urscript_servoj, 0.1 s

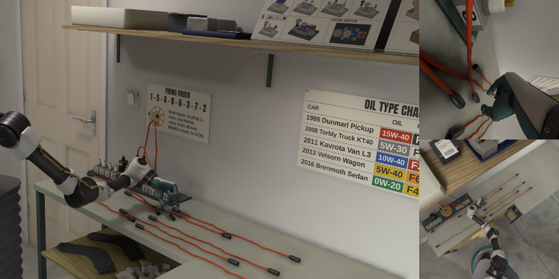R joints 24 35 65 -26 -87 26, 378 -660 844, -62 -42 -66, 56 -83 0, 14, tips 15 26 124, 15 68 125, 6 43 74, -10 40 66, -22 39 59. Torso joints 316. Base. Camera -1340 -1064 1595, 96 15 -25, 17 -98 6
servoj([0.4181, 0.6128, 1.1288, -0.4496, -1.5129, 0.4595])
rq_move(217)
set_thumb([0.015, 0.026, 0.124])
set_index([0.015, 0.068, 0.125])
set_middle([0.006, 0.043, 0.074])
set_ring([-0.010, 0.040, 0.066])
set_little([-0.022, 0.039, 0.059])
set_torso([0.316])
set_base([0.000, 0.000, 0.0000])

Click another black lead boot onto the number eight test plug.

servoj([0.4092, 0.5975, 1.0994, -0.4704, -1.4745, 0.4862])
set_thumb([0.016, 0.026, 0.124])
set_index([0.015, 0.067, 0.125])
set_ring([-0.010, 0.041, 0.066])
set_little([-0.021, 0.039, 0.059])
set_base([0.000, 0.000, 0.0001])
